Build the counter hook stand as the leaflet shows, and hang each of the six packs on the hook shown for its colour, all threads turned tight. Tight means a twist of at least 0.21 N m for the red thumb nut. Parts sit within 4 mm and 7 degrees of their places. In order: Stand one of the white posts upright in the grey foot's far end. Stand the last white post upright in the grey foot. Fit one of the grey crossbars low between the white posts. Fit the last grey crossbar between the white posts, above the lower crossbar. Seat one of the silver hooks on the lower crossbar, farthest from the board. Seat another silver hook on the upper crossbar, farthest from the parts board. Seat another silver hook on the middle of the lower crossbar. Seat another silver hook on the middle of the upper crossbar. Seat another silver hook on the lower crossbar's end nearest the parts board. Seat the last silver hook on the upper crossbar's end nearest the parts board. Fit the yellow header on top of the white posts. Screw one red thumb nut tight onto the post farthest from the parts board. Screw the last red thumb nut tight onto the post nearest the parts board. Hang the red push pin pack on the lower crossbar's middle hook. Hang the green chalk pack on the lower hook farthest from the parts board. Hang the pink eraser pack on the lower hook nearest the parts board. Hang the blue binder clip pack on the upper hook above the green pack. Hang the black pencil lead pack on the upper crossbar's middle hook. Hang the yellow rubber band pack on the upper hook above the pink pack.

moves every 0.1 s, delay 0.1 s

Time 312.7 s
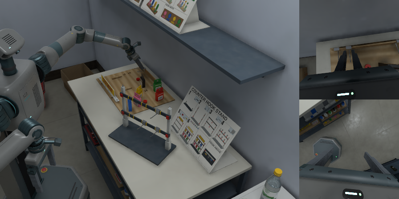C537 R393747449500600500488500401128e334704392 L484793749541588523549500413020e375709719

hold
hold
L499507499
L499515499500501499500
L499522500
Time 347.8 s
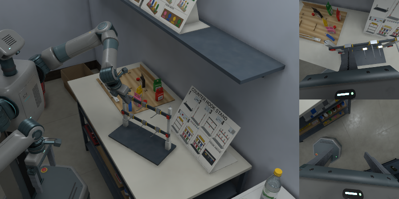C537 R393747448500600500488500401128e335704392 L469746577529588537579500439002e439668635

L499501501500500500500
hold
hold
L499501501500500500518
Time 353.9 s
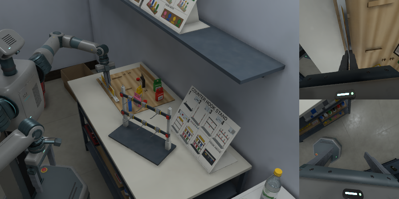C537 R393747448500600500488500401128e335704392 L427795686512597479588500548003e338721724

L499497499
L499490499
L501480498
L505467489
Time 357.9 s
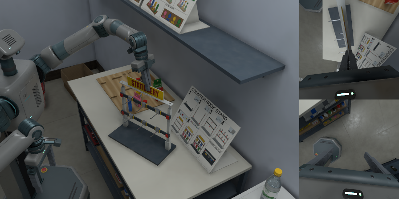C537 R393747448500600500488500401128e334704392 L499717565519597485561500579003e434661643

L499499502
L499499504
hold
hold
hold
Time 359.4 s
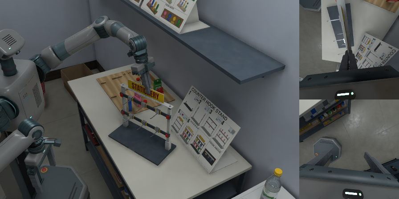C537 R393747448500600500488500401128e334704392 L499722566520597485561500579003e434663644

L499506501
L499504501
hold
hold
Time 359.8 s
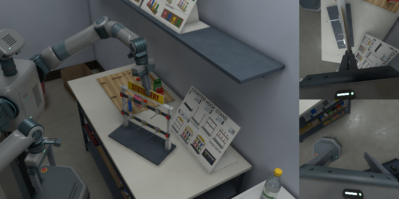C537 R393747448500600500488500401128e334704392 L499724566520597485561500579003e435664644

L499499501
L499498500
L499499500
L499500500499500500523
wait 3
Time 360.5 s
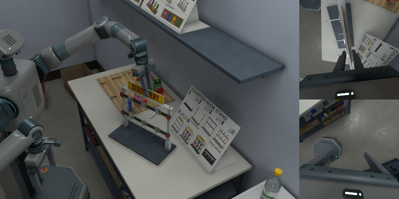C537 R393747448500600500488500401128e334704392 L499724565519597484561501579026e435665644

L499498501
L499490501
L499482501
L498475501
L498473501
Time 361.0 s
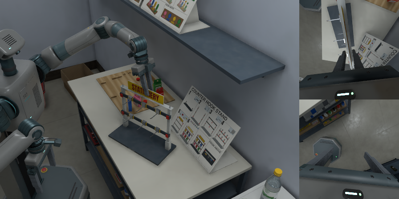C537 R393747448500600500488500401128e334704392 L499722565519597484561501579026e435664644

L499480501
L499489502
hold
hold
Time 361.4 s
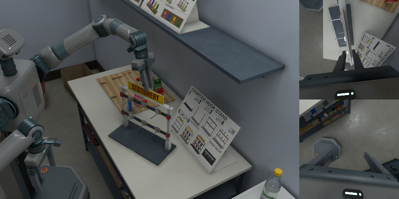C537 R392747448500600500488500401128e334704392 L499715565519597484561501579026e434661643

hold
hold
hold
L497499502 B502499500
L495499504 B504497500
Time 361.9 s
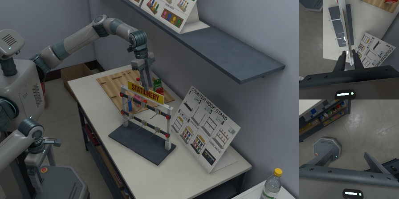C537 R393747448500600500488500401128e335704391 L499715565519597484561501579026e434661643

L494499506 B505496500
L493499508 B506495500
L490499510 B508494500
L488499512 B510493500
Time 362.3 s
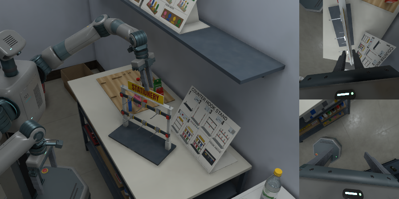C537 R395747446500600500488500401128e336704390 L499715565520597484561501579026e435661643

L487499513 B511492500
L487499514e493496515 B511491500
L485499514 B512491500
L484499515 B512491500
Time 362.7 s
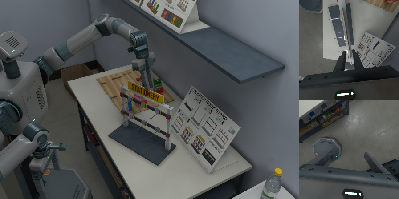C537 R399747442500600500488500401128e340704386 L500715565520597484561500579026e437660644

L484499516 B512491500
L484500516 B512491500
L484499515 B512491500
L485500514 B512491500
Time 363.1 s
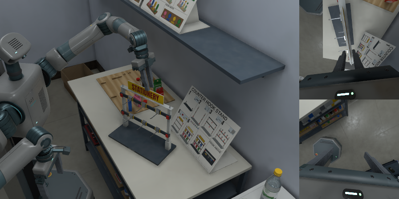C537 R404747437500600500488500401128e345703381 L500715565520597484561500579026e439659646

L486499513 B511492500
L487499512 B509493500
L489499512 B508494500
L490498511 B507495500
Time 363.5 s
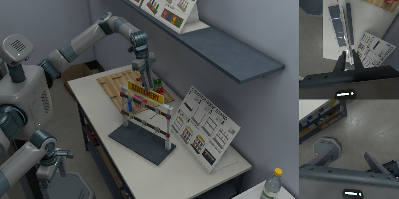C537 R408747433500600500488500401128e350703376 L499715565520597484561500579026e441659647

L492499508 B505496500
L494500506 B503497500
hold
hold
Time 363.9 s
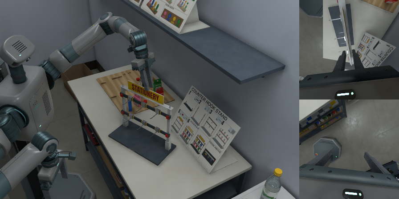C537 R410747431500600500488500401128e351703375 L499715565520597484561501579026e441660648

hold
hold
hold
L495495507
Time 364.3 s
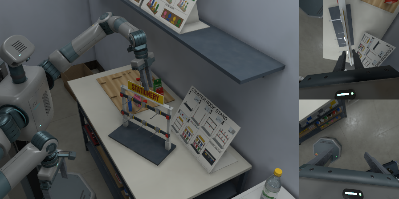C537 R410747432500600500488500401128e351703375 L499715565519597484561501579026e441660648

L489488513
L479477521499496501500
L469468527499492502503
L459465533499487503500
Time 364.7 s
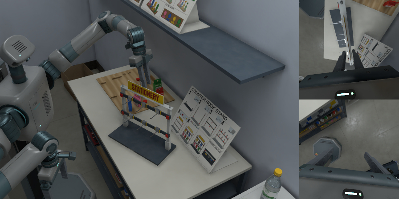C537 R410747432500600500488500401128e351703375 L495710569519597484559501580026e439659651

L453470538499482505503
L452484544499479506500e466493535
L454499549499477507500
L462517553499477507500
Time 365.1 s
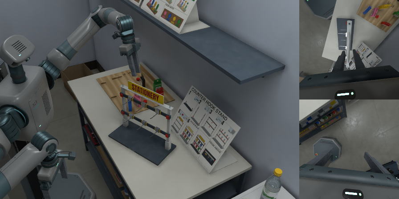C537 R410747432500600500488500401128e351703375 L480702582518597486542505591031e428655661

L472531554499477506504
L483542554499477506500
L492548552499477506500
L499550550500477506500e484531530
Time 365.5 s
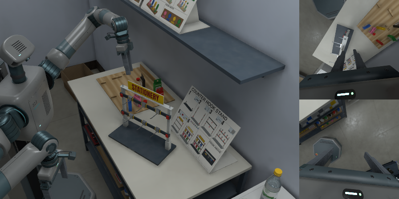C537 R410747432500600500488500401128e351703375 L472712599515598489516509598035e418661676

L504551549500477506503e486530525
L508551548500476505500e488530522
L511551547500476505500e490529519
L514551546500476504500
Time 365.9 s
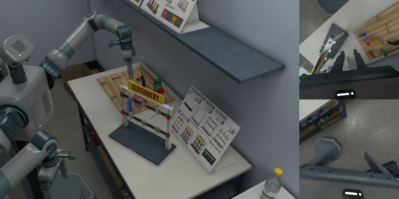C537 R410747432500600500488500401128e351704375 L473729615511599492489510599038e413672685

L517551545501477504500
L518552544501477504500
L519552544501477504503
L520552542501477503500
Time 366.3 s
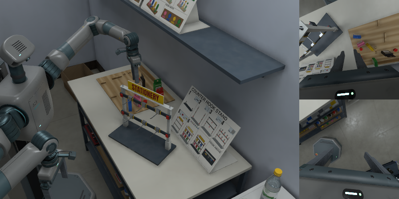C537 R410747432500600500488500401128e351704375 L480749632506600494459508591039e411683691

L520553540501477503500e504516502
L520555538501476503500e507517500
L519557536502476503500e510523499
L518559532502476503500
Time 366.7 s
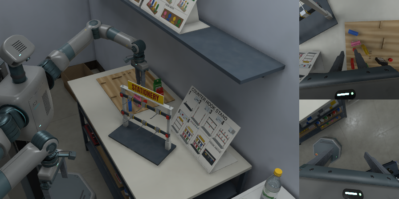C537 R410747432500600500488500401128e351704375 L486765643504600496439505579041e412688692

L516560527502477502500
L512559521502480502500
L508556515502483501500
L505546509501488500500
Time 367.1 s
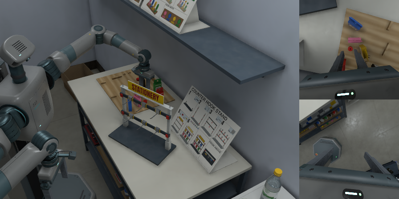C537 R410747432500600500488500401128e352704375 L491785652500600499421501561041e416696690

L502534504
L501519501
L500509500
hold
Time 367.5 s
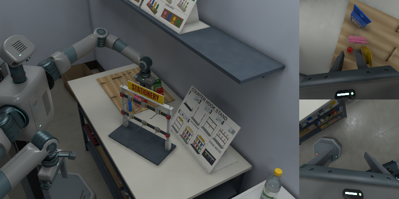C537 R410747432500600500488500401128e351704375 L492796654500600499416501554041e419700689

L499500500500500500500
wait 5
L499500500
hold
L499502500500503500500
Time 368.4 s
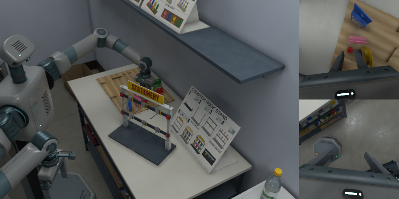C537 R410747432500600500488500401128e352704375 L492796654500600499416501554041e420701689

L498504500500506500500
L497509500500510500500
L497514500500512500500
L497516500500509500500
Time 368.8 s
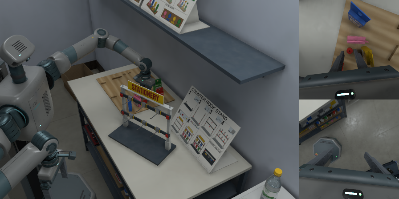C537 R410747432500600500488500401128e352704375 L492799654500600499420500560041e420701689

L498516500
L498511500
hold
hold
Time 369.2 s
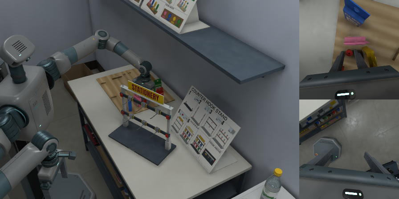C537 R410747432500600500488500401128e352704375 L492804654500600499424500565041e421704688

L499500500500500500460
hold
hold
hold
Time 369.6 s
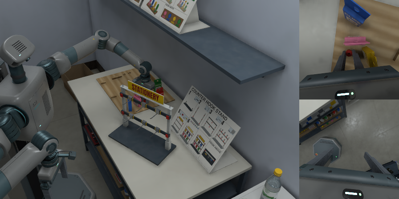C537 R410747432500600500488500401128e352704375 L491804654500600499424500565026e421704688

L500497500
L500490500
L499480499
L498464498501499500500
L497450496501497500500
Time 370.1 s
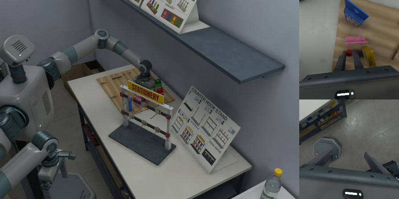C537 R410747432500600500488500401128e352704375 L492799653500600500424500565026e419702689

L496440492500494500500
L495435486500491500500e494477501
L494434480500490500500e499475497
L493435474500489501500e502473494
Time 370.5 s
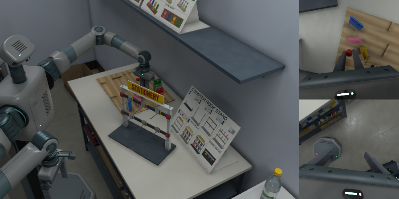C537 R410747432500600500488500401128e351704375 L491781650501600500420501560026e417697690

L494437468500489501500
L496440463500488501500
L498443459500488501500
L499446455500488500500
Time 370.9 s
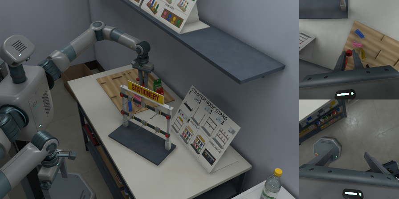C537 R410747432500600500488500401128e352703375 L489758638500600500412500547026e419687687

L502449452500488500500
L504452449500489500500e524468469
L507455447500489500500e527467463
L510457445500489500500e527468460
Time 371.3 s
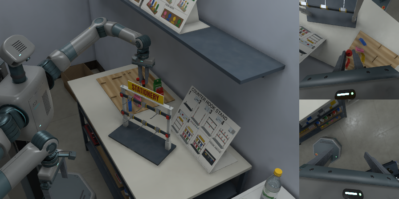C537 R410747432500600500488500401128e352703375 L491744624500600500407500536026e424679680

L512460444500488500500e527469456
L515461443499488500500
L517464442499488500500
L519465442499488500500
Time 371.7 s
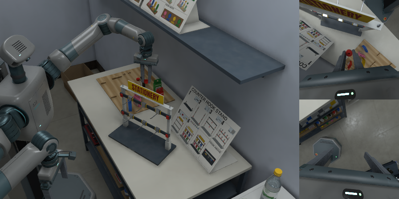C537 R410747432500600500488500401128e352704375 L496729603500600500402500522026e435666662

L521468442500488500500
L523469442500489499500
L525472442500489499500
L526473442500489499500
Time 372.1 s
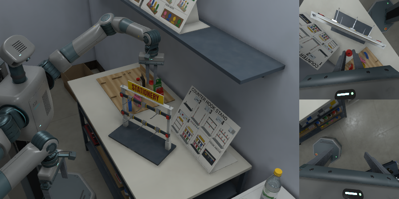C537 R410747432500600500488500401128e352703375 L503720586499600500400499510026e442661648

L528475442500488499500
L530477442500488499500
L531480442500489499500
L533484443500490499500
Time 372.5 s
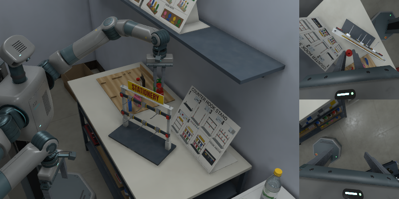C537 R410747432500600500488500401128e351703375 L514711564499600500400499495026e451657619

L532494446500493499500
L530505450
L522521463500498499500
L512535478
